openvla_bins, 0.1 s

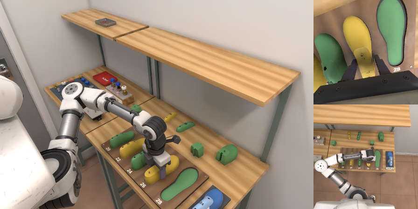R 3 257 879, 5 80 60, 61 45 -65, 51. Base. Camera 765, -6 -80 -59

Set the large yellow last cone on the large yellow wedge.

128 123 124 128 128 128 129 128 128 128
